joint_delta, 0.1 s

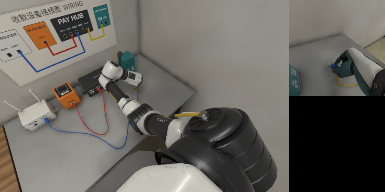R joints 36 5 56 -41 -104 142, 511 -424 65, 28 -38 -88, -79 -61 2, 2, tips 17 35 125, 16 59 126, 6 44 67, -10 42 59, -21 40 54. Torso joints 387. Base. Head -43 52. Camera 55 -55 662, 44 -42 -79, -68 -74 1

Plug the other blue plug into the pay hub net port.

R468489640591483409498t501506499i500494498m500500501r500500500l500500500 B500500500
